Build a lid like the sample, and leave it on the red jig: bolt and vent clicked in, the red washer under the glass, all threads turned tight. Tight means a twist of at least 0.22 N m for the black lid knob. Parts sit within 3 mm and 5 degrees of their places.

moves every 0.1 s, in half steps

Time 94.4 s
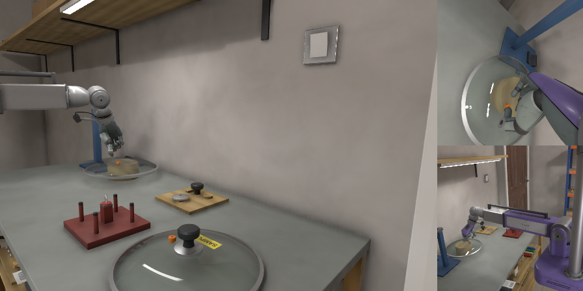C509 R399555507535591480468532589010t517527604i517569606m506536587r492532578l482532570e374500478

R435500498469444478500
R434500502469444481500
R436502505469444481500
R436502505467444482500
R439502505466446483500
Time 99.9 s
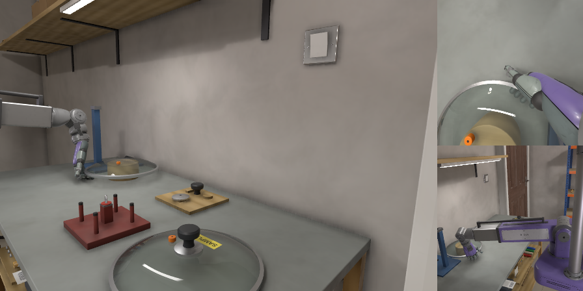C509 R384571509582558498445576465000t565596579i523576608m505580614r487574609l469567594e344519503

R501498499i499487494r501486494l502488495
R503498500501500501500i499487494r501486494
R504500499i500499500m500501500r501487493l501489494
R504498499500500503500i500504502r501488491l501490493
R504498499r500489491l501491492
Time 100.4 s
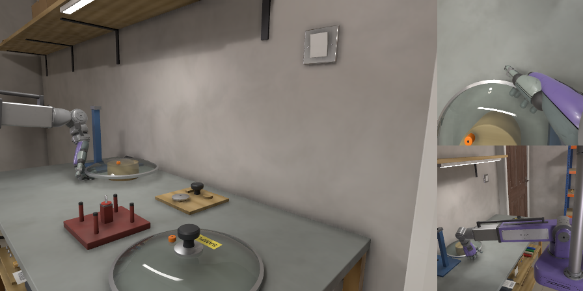C509 R385571509581559498444575465000t565596579i522569605m505580614r489556600l471551587e345519503

R506498500500500503500i500502501r500488489l500502501
R503500500501500504500r501488488
R501502499500502506500r501488486
R500502497501502507500i500498499m500497499r500497497l500499500
R500502497501502507500t499500500i500496498m500495498l500499499
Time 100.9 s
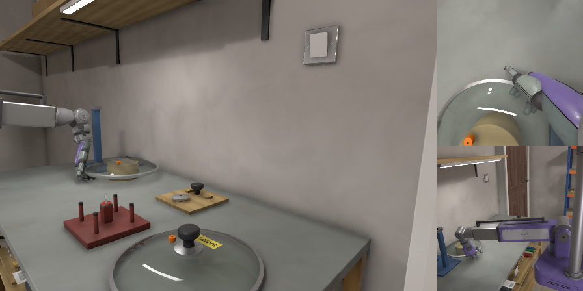C509 R386572509578562497441573466000t565596579i522570606m505578613r489540585l471553588e347518504

R500502497501502507500i500495498m500494498r500500499l500498499
R500502497500502506500t498501500i500494497m500492497l500498498
R500502497500502506500t496502500i500493496m500491496r500498496l500497498
R503504497501502507500i500492495m500491495r500498496l500497498
R503504497500502508500i500493495m500491495r500498496l500497498
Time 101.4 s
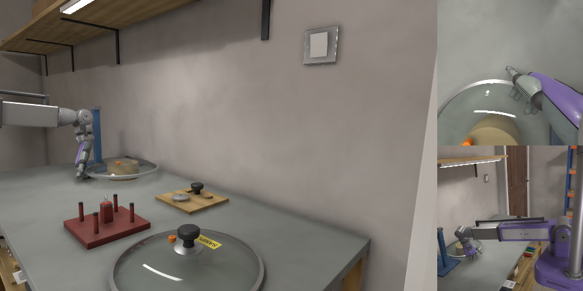C509 R385573509575566496436570467000t561598579i522561601m505566608r489540583l471549585e350519504

R500502497500502508500i500494496m500493495r500498495l501498498
R500502497500502506500t499500500i499495495m500494495r500498495l501498498
R500502497500502506500i499495496m500494495r500498495l500498498
R500504497499502507500t498500499i500496496m500496496
R501504499500502508500t497501499i500497496m500496496r500499496l500499498
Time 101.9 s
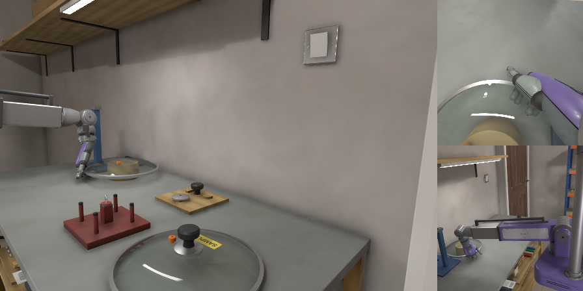C509 R385574509570571494432565468000t559598579i521553595m505556601r489537578l471546583e353519504

R501502499501500507500t496501499i500496496m500495495l501499498
R500502497500500506500t496502499i500496495m500495495r500499497
R500504497499502507500i500496495m500495494r500499496l500498498
R500502497499502507500m500496495r500500497
R499504499501502507500i500497496m500497495r500500498l500499498
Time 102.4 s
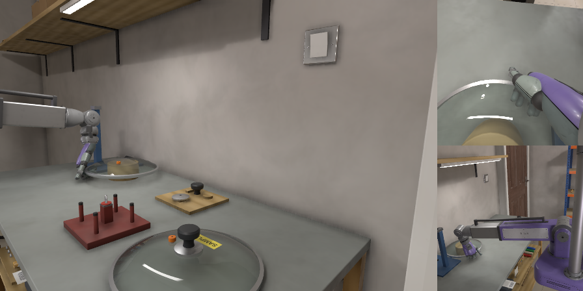C509 R385576509565575493427560468000t554600578i522549589m505549593r489536575l472544580e356519505

R499504499501502507500i500497495m500497495r500500497l500499498
R501504499499500507500m500497495l500499498
R501504499499500507500i500497495m500497495l500499498
R500504497500502506500i500497494m500497494r499499495l500499498
R500504497500502506500i500498494m500497494l500499498
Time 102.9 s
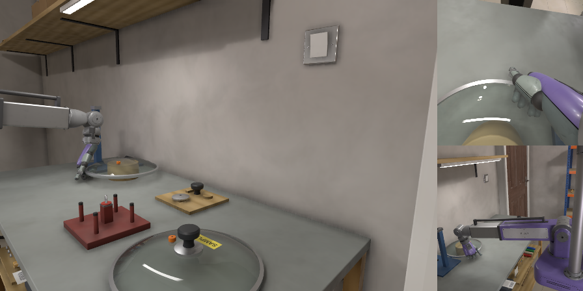C509 R385577509560579493423556468000t554600578i522545582m505545585r489535573l472543577e359520505

R500504497500500506500i500498494m500498494r500499495l500499498
R501504499499500504500i500498494m500498493r500499495l500499498
R501502499500502503500r500499495l500499498
R501502499500502503500i500498494m500498493r500500495l500499498
R500502497500502503500i500499494r500500495l500499498
